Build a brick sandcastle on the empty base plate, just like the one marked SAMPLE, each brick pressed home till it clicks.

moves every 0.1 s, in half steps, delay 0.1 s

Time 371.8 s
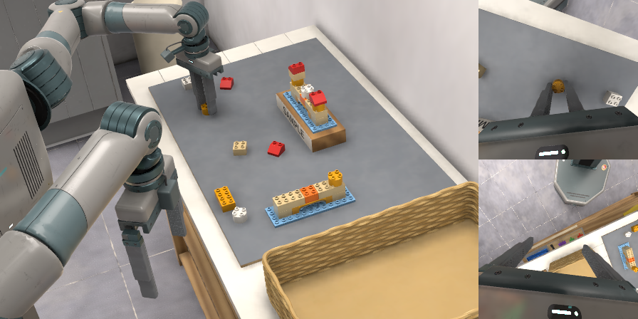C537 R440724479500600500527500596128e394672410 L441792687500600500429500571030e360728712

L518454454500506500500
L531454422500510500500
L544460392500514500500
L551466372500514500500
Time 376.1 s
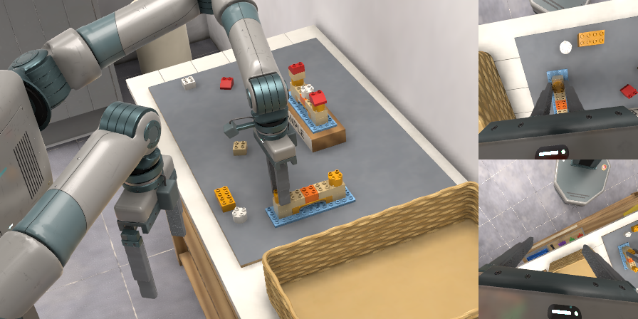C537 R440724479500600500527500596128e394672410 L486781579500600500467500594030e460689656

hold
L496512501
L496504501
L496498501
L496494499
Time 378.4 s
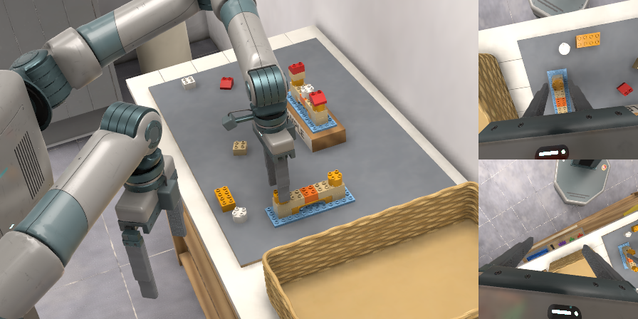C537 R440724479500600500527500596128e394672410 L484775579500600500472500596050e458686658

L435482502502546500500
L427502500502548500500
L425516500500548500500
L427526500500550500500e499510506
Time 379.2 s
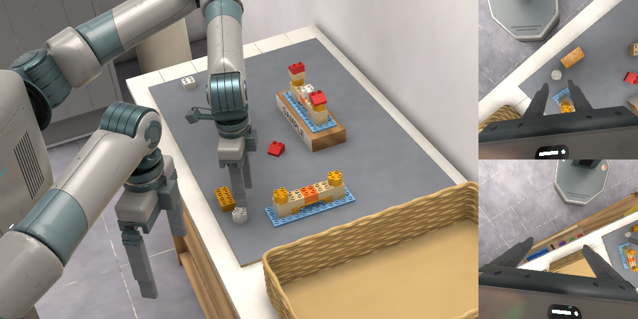C537 R440724479500600500527500596128e394672410 L465780579500600500523500597050e457688660

L480542501
L490526500500508500500
hold
L496504499
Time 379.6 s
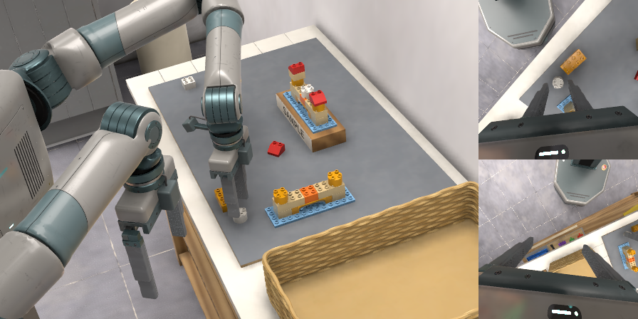C537 R441724479500600500527500596128e394672410 L462785579500600500531500595050e458691660

hold
hold
hold
L500508500
L500516500
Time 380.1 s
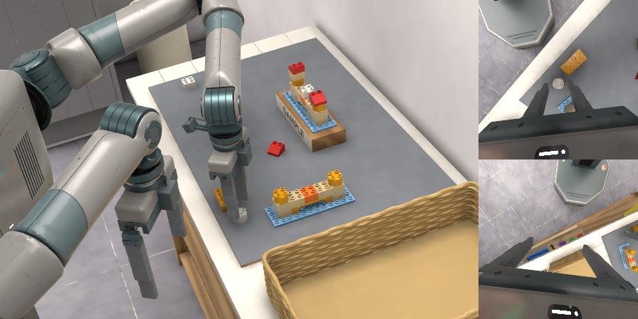C537 R440724479500600500527500596128e394672410 L462786579500600500531500595050e458692660

L500526500
L498530500
L498528500
L498522500
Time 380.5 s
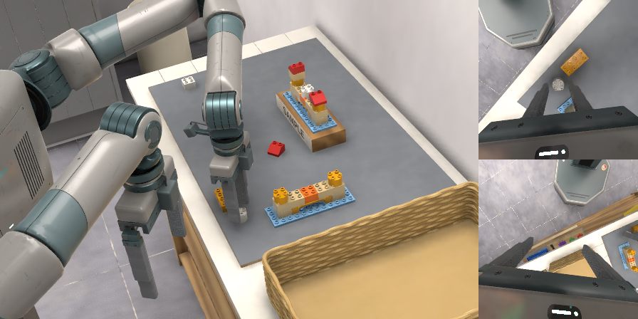C537 R440724479500600500527500596128e394672410 L462790579500600500531500595050e459694659

hold
L498506500
hold
L498500500500500500460
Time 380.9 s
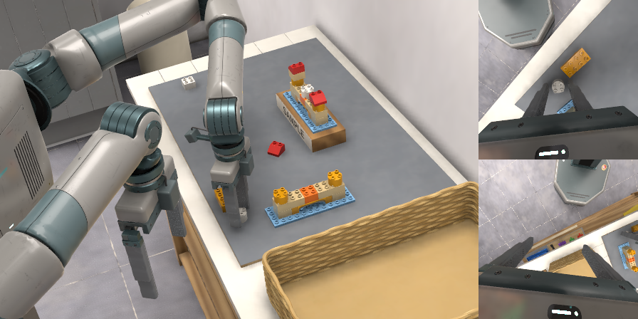C537 R440724479500600500527500596128e394672410 L462792579500600500531500595050e459695659

L498498500500500500460
L498498500500500500469
hold
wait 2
L498476500500498500500e498482500
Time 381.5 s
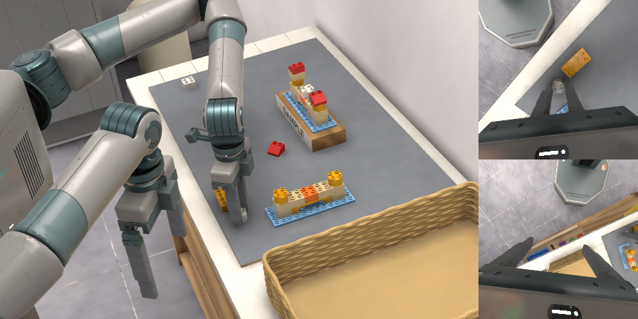C537 R440724479500600500527500596128e394672410 L462792579500600500531500595030e459695659

L502452500500494500500e493468503
L512418502500482498500e487450508
L528396504500470500500
L553392509500460500500
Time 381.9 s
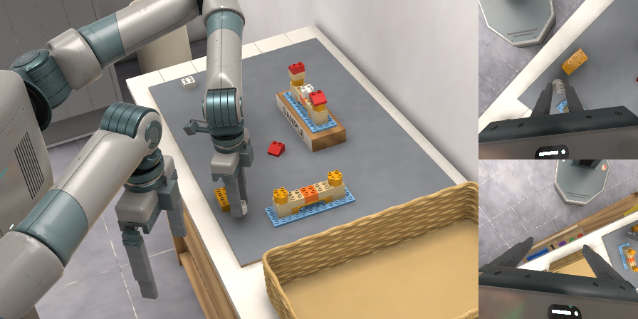C537 R440724479500600500527500596128e394672410 L464782580500600500523500597030e457689660

L581400511500454500500
L605424515500452500500
L621448515500452500500e505482485
L625472516500454500500e512492478
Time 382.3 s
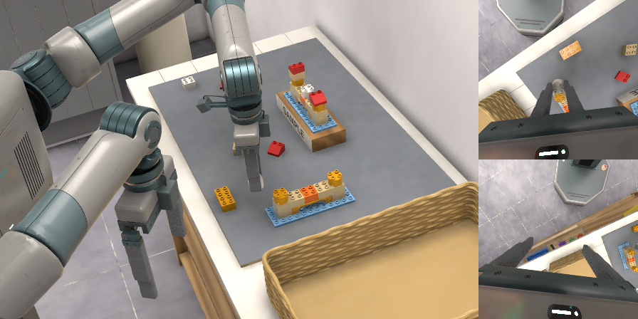C537 R440724479500600500527500596128e394672410 L479769581499600500499500600030e455684661

L623492516500456498500e517500472
L607514515500460498500
L587534512500464498500
L559546510500472498500
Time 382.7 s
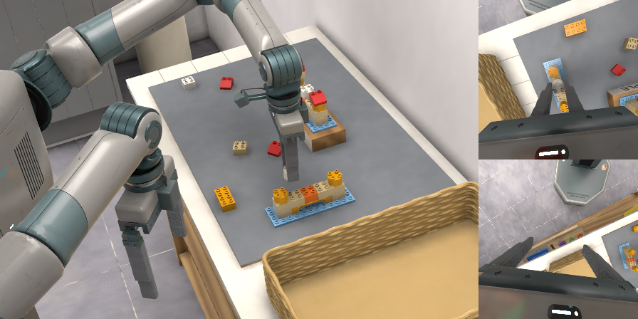C537 R441724479500600500527500596128e394672410 L496770584499600500476500597030e458685657

L536552506500480498500
L518546503
L506536501
L502522500500498498500
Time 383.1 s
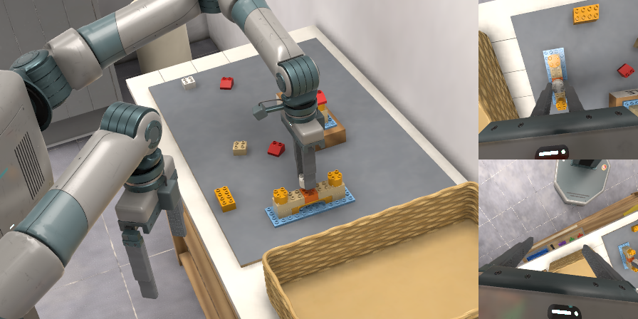C537 R440724479500600500527500596128e394672410 L501778584499600500468500595030e460689656

hold
hold
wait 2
L498498500500502500500
L498498500500504500500
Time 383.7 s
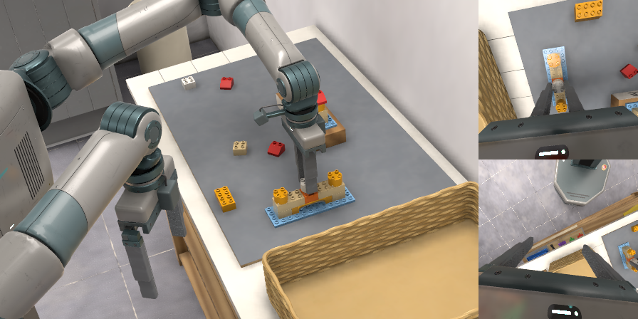C537 R440724479500600500527500596128e394672410 L501779584500600500468500595030e460690656

L498500500
hold
L498502500
L498504500
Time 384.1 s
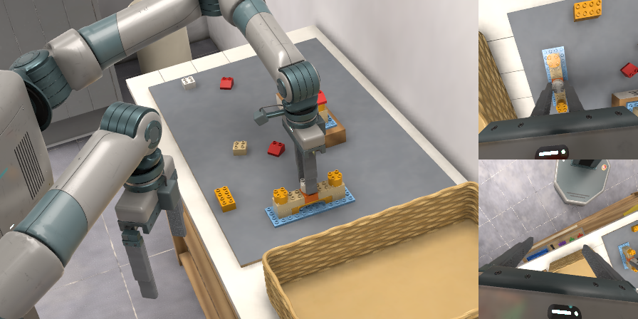C537 R440724479500600500527500596128e394672410 L501780584500600500469500595030e460690656

L498508500
L498514500
L498518500
L498524500
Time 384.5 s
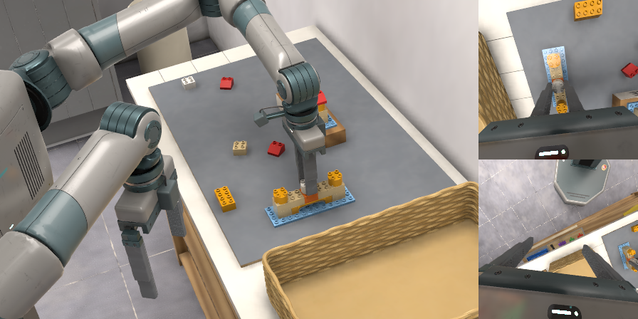C537 R440724479500600500527500596128e394672410 L501780584500600500469500595030e460690655

L498524500
L498520500
hold
hold
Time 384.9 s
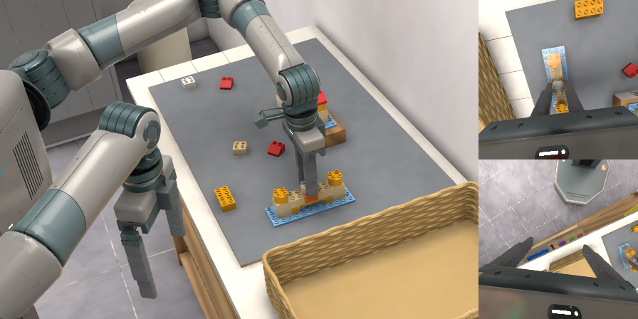C537 R440724479500600500527500596128e394672410 L501781584500600500469500595030e460691655

L498510500e503500494
L498502500
L498498500
L498492500
hold
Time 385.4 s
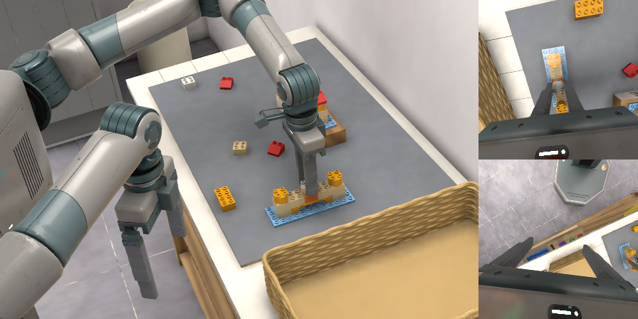C537 R441724479500600500527500596128e394672410 L501781584500600500469500595030e460690655

hold
hold
hold
hold
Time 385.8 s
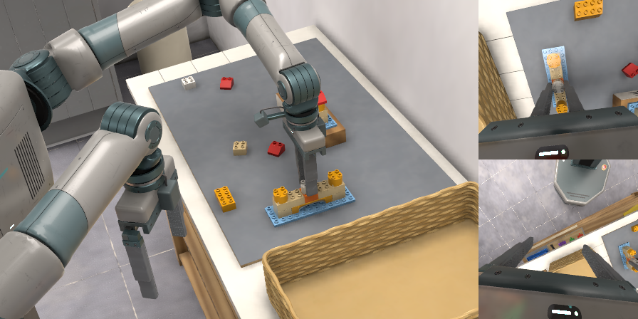C537 R440724479500600500527500596128e394672410 L501781584500600500469500595030e460690655

hold
L498500500
L498502500500500500520
L498504500
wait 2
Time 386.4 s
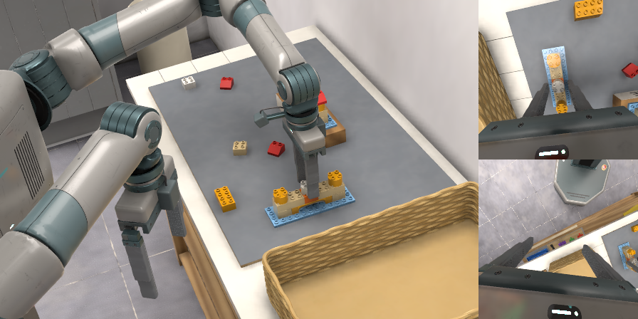C537 R440724479500600500527500596128e394672410 L501781584500600500469500595050e460690655

hold
hold
L498476502
L495452505500502500500
L482432521500506500500
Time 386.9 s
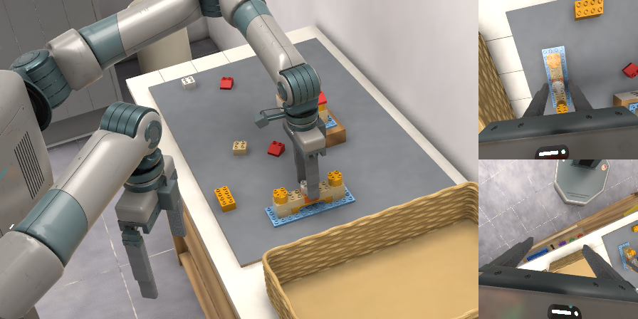C537 R441724479500600500527500596128e394672410 L501780584499600500469500595050e460689656

L466428545500512500500
L445444574500518500500e449480575
L431462598500522500500
L421486613500524500500
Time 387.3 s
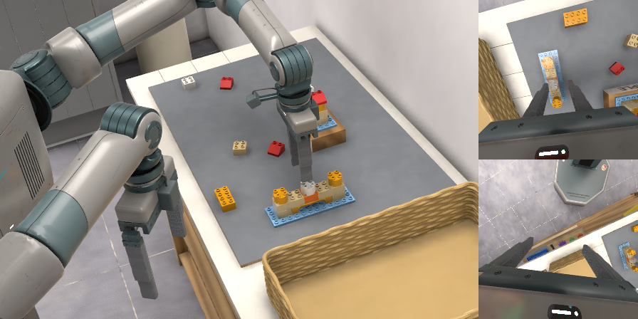C537 R440724479500600500527500596128e394672410 L496770592500600500475500597050e452686666

L416502618502524500500
L414514620502524500500
L414522620502524500500
L414526620500524502500
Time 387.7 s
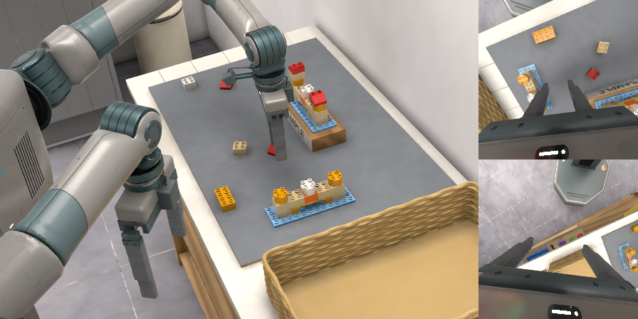C537 R440724479500600500527500596128e394672410 L484770610500600500488500599050e438691684

L416532618500524502500
L419536615500524502500
L422542607502522500500
L433546590502520500500
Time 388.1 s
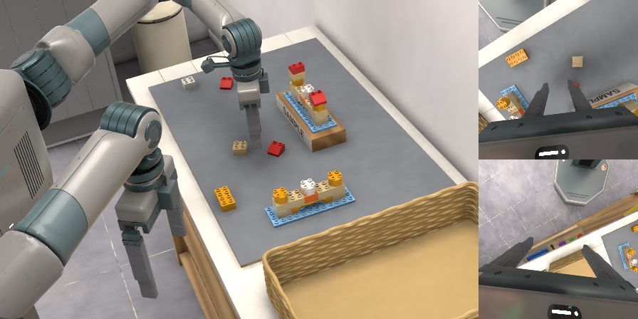C537 R440724479500600500527500596128e394672410 L471776629500600499501501600050e419700699

L446546572502516500500
L464544547
L477538527
L488526512
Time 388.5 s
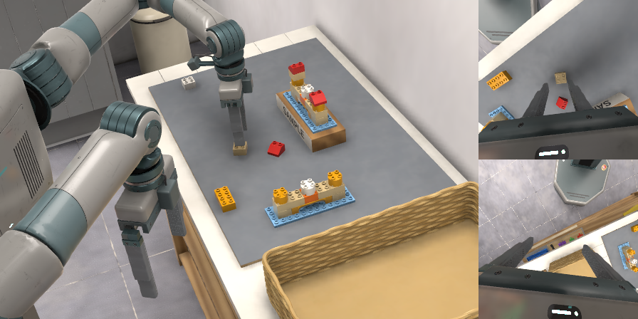C537 R440724479500600500527500596128e394672410 L463783640500600500510500600050e409706705

hold
hold
hold
hold
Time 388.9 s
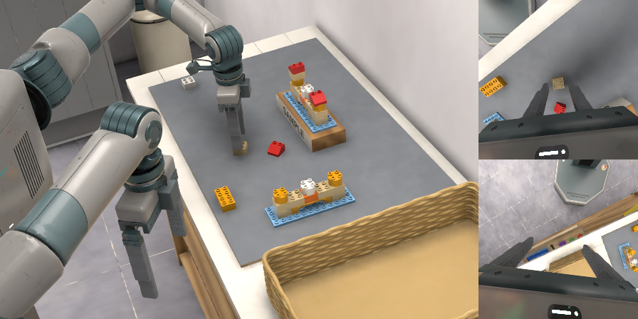C537 R441724479500600500527500596128e394672410 L463786641500600500510500599050e408707705

L498506500
L498516500
L498526500
L498530498
L498526498
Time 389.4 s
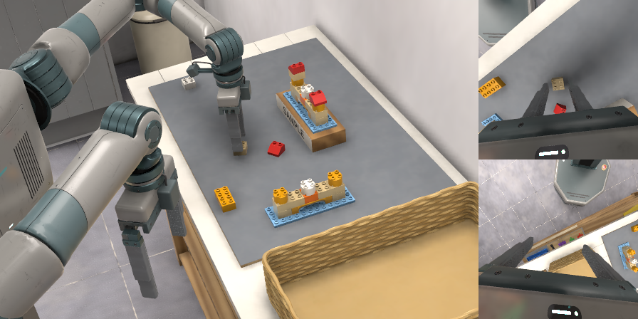C537 R441724479500600500527500596128e394672410 L463788641500600500510500600050e409707705

L498520498
L498512500
hold
hold
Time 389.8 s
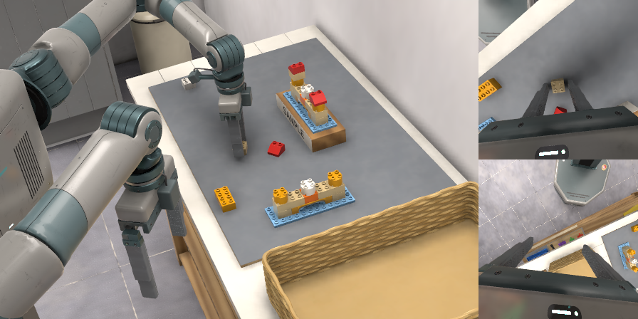C537 R441724479500600500527500596128e394672410 L463792641500600500510500600050e409707705

L498498500500500500460
L498498498500500500460
L498498498500500500467
hold
